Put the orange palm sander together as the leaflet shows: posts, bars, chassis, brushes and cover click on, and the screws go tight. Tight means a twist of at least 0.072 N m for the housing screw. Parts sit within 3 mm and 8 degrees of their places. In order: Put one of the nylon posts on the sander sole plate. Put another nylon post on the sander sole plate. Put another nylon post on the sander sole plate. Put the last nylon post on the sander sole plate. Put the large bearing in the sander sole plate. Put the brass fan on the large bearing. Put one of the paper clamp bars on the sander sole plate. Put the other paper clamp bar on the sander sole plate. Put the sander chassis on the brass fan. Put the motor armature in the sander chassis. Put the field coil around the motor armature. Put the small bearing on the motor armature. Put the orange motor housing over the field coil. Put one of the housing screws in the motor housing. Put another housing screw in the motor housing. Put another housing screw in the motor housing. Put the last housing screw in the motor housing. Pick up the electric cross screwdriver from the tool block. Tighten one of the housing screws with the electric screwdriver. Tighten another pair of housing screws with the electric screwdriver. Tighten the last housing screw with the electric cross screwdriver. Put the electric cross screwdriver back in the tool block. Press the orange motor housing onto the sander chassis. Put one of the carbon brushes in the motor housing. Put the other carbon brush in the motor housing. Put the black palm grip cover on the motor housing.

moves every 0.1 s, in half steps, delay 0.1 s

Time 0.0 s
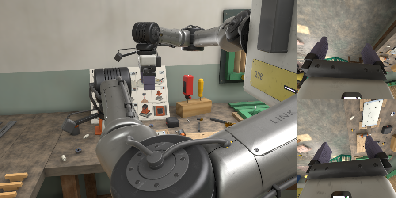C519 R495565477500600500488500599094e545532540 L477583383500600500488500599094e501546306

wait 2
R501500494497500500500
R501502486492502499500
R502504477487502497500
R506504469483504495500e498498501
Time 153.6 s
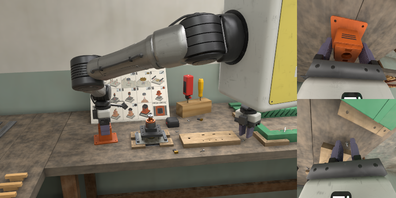C519 R602635512500600500565500424023e672550527 L444631522500600500521500402073e448547450

L500500500500500500460
hold
L500500500500500500460
L500500500500500500460
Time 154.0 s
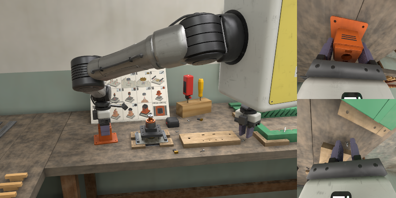C519 R602635512500600500565500424023e672550527 L444631522500600500521500402059e448547450

L500500500500500500490
L500500500500500500490
L500496500500500500490
L500478500
L503454500500494500500e485468491
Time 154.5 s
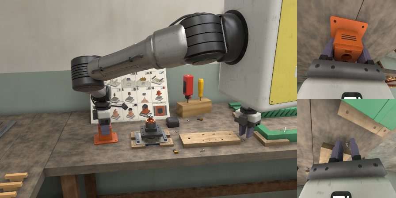C519 R602635512500600500565500424023e672550527 L444629522500600500521500402059e448546449

L514424499500476500500
L532404498500460500500
L556404496500446500500
L575414493500436500500
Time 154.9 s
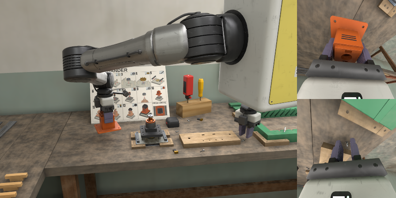C519 R602635512500600500565500424023e672550527 L451611521499600500547501412059e443536445

L586430492499430498500
L592442492500428497500e498478504
L597456493500430497500e503482513
L601468490499430498500
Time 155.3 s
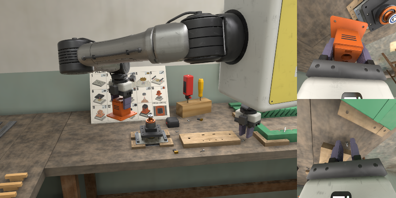C519 R602635512500600500565500424023e672550527 L470598520500600501584500447059e442531445

L606482491499430498500
L603494491500432500500
L591518491500438500500
L570538494500448500500
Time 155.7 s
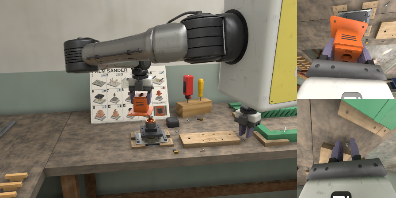C519 R602635512500600500565500424023e672550527 L491597518499600500600501493059e446534452

L539542497499466498500
L514536499
L500522500500496500500
L498512501
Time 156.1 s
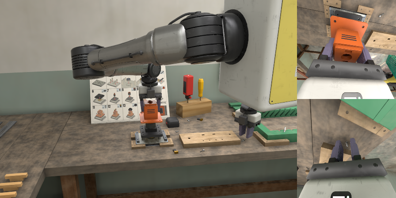C519 R602635512500600500565500424023e672550527 L497605517500600500600500509059e449539454

hold
hold
hold
L499514498503500497500
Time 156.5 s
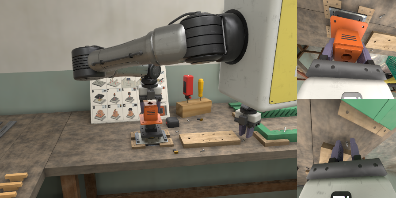C519 R602635512500600500565500424023e672550527 L496605518500600500600500509059e449539454

L497528497506498495500
L495534494508498494500e495512484
L496532495508500494500e494506487
L497524497e498508491
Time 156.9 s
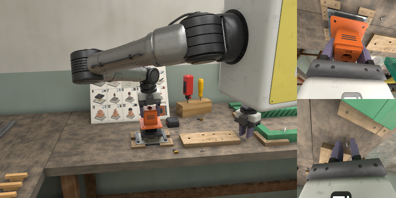C519 R602635512500600500565500424023e672550527 L496612517504600505599496510059e448542452

L500514500
L505506506
L508502509
L506504508498500501500
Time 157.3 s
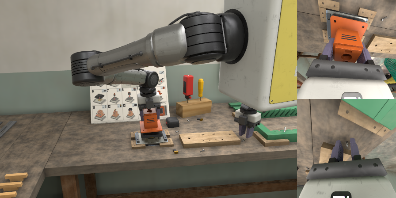C519 R602635512500600500565500424023e672550527 L496614517504600505599496510059e449543452

L507502505497500503500
L507502505495500504500
L504502505494500505500
L501504502
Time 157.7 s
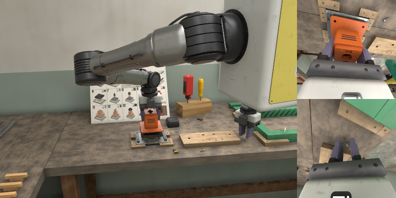C519 R602635512500600500565500424023e672550527 L497615518500600500600500510059e451543455

L500504500
L499502498
hold
hold
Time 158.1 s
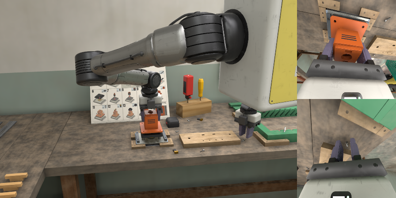C519 R602635512500600500565500424023e672550527 L497616518500600500600500510059e451544455

L500502500
hold
L500506500
L500510500
L500514497
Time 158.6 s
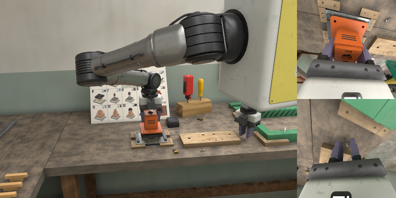C519 R602635512500600500565500424023e672550527 L497617518500600500600500510059e451544455

L500514497
L499506498
L500502500
hold
hold
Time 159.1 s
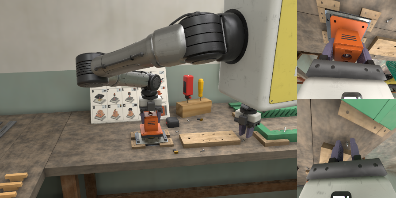C519 R602635512500600500565500424023e672550527 L497618518500600500600500510059e451545455

hold
R503510503500506500500
R504522502502512499500
R503524500
R501520502500504500500
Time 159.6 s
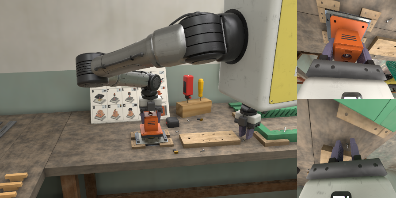C519 R603638513500600500561500421023e672552526 L497618518500600500600500510059e451545455

R501514502
R500508500500500500477 L500502500500500500510
L500502500500500500509
hold
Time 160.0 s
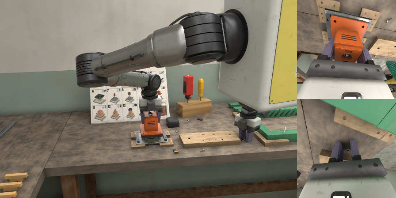C519 R603641513500600500560500420023e672553526 L497618518500600500600500510059e451545455

hold
hold
hold
hold
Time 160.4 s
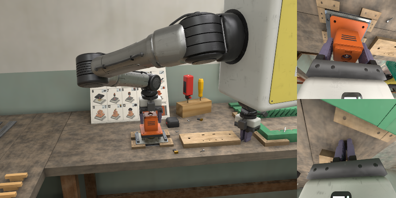C519 R603641513500600500560500420008e672553526 L497618518500600500600500510068e451545455

R503496495
R507494487e514508491
R511496476e522518482
R515500467
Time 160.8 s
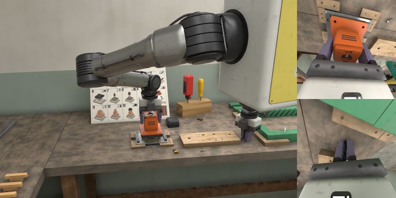C519 R604640511500600500560500420008e674555524 L497618518500600500600500510068e451545455

R514500470
R511500476
R507502484
R504506492e508514488
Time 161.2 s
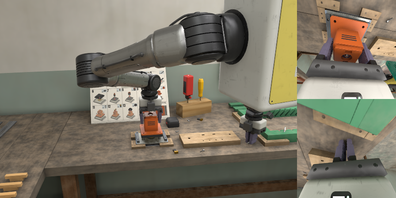C519 R607640505500600501561500420008e677557522 L497618518500600500600500510068e451545455

hold
R502502499
R500500500
hold
R500500500500500500510
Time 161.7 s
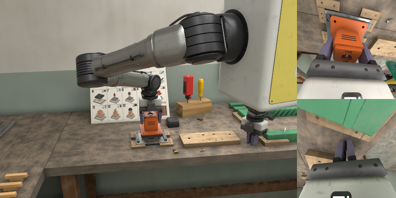C519 R607641504500600500560500420008e678558521 L497618518500600500600500510068e451545455

hold
hold
hold
hold
hold
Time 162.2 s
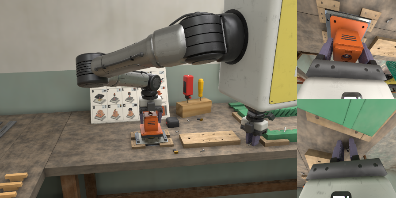C519 R607641504500600500560500420018e678558521 L497618518500600500600500510068e451545455

R500498500 L500496500
R500482500 L500476500
R497464500 L500454500
R483458488 L500442500499502498500
R470462476 L500440500499508496460
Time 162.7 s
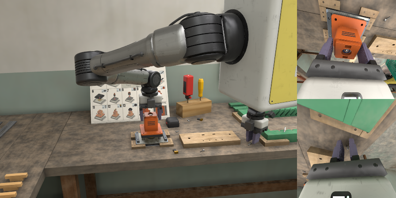C519 R606636504500600500560500420018e678556521 L497612518500600500600500510068e449542455

R464478472 L500452500498528488460e489470496
R468496477e479530494 L504464499498548481460
R481514487e495542478 L507472499500562474500
R495524494e507540474 L509476498502568470500
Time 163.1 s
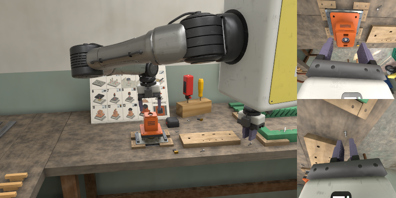C519 R599632499500600500561500420018e674562520 L497602518510599498598489484063e447537453

R502518499 L509480498506570469462
R501506502 L510480502509570467500
L510482502512570467500
L510484502516568466500
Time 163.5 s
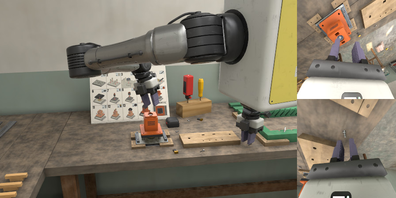C519 R599635498500600500561500420018e675565518 L499597518531595491572471437028e446538451

L511484501521566465500
L511484501524564463500
L513484503527564463500
L513484503529562463500
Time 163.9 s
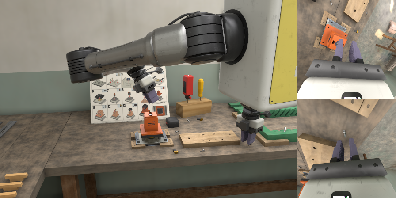C519 R599635498500600500560500420018e675565518 L502594518550586486525470408020e447542450

L513482503532556461500
L513480503532550464500e506514501
L510482502526540471500
L507486502518526480500
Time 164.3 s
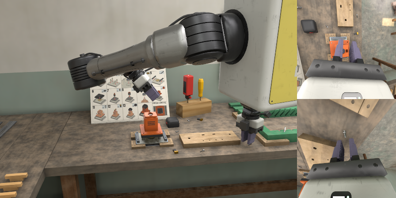C519 R599635498500600500560500420018e675565518 L504589519565574482481492402020e449545451

L503494500510512490500
hold
hold
hold
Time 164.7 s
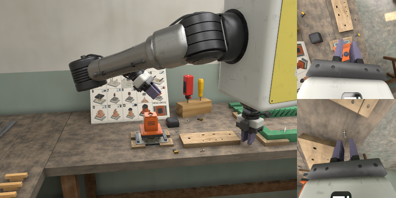C519 R599635498500600500560500420018e675565518 L505588519568570480472500404020e449546450

R501512502500502500500
R503522503
R501524502500502500500
R500520500
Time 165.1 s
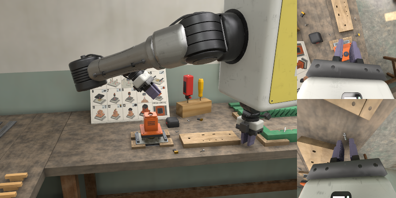C519 R600639499501600500560500420018e675566517 L505588519568571480472500404020e449546450

R500514500
R500508500500500500482
hold
hold
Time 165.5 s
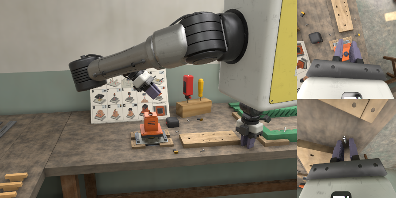C519 R600641499501600500559500419012e674567517 L505588519568571480472500404020e449546450

hold
hold
hold
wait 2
R498474501501496502500 L506516498
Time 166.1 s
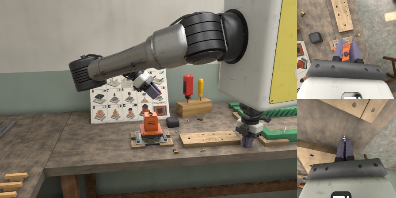C519 R600641499501600500559500419002e674567517 L505588519568571480472500404020e449546450

R496446501501488504500 L515532496
R480424504503466510500e500462526 L528544493
R458416508508446516500e489452537 L535544489
R439426514514434520500e472456538 L531534490
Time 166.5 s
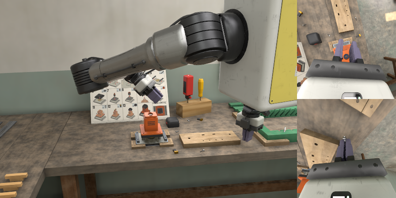C519 R597628499494600502572506431002e674560522 L509595517568570480472500404020e451551451

R427444515516430520500 L521522494
R420460516519430520500 L510512497
R417470516522430521500
R417478516525432518500e445476527
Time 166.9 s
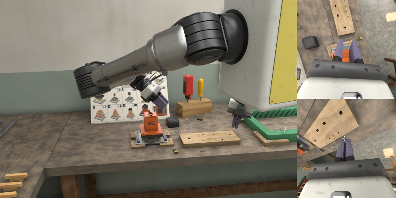C519 R581617503477597508595524478002e665554528 L513600516568571480472500404020e451552451

R417482516529434517500e439474526
R414484518532434518500e439476524
R413486517534434516500e438480519
R411486518537436514500e434478517
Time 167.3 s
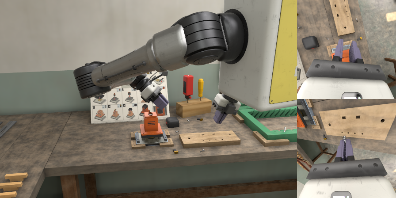C519 R562613506459591512588535533002e651549533 L513600516568571480472500404020e451552451

R410486519540438514500e430474516
R406486520544440513500e425474512
R401484518547442513500e421474507
R397478519547446513500e416468504
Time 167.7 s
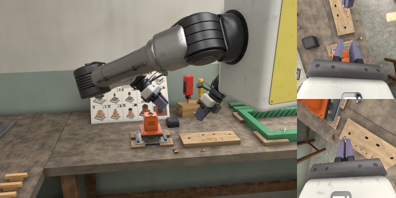C519 R542610510444581517558525577002e634543536 L513600516568571480472500404020e451552451

R397476519544452510500
R419478517533466506500
R448484509519482505500
R475490505510492502500
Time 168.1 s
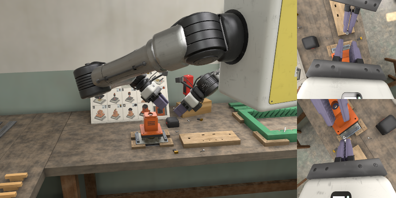C519 R522606514433572519530503595002e620538535 L513599516568571480472500404020e451552451

R488496502
hold
R501500502500500500500
R503500500
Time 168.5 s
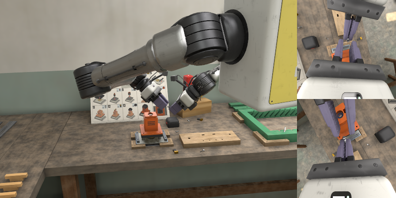C519 R520605514432571520528500596002e619537535 L513600516568571480472500404020e451552451

hold
L500502500
L506508498501500502500
L511516494504498502500
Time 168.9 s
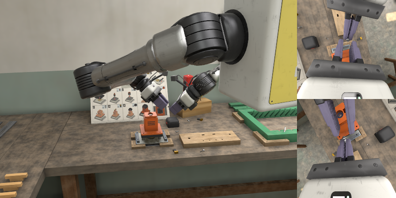C519 R520605514432571520528500596002e619537535 L513600516568571480472500404020e452553451

L511514494
L505508496500500500480
hold
hold
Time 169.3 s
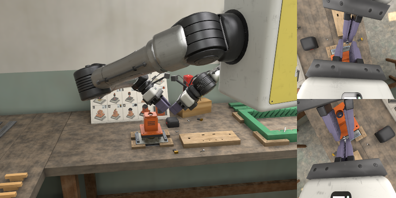C519 R520605514432571520528500596002e619537535 L515602515568571482473501404020e452554450

hold
hold
hold
hold
hold
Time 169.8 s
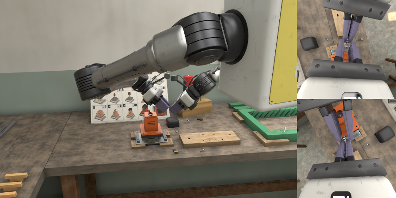C519 R520605514432571520528500596002e619537535 L515602515568571482473501404009e452554450

hold
hold
R500500500500500500510
hold
hold
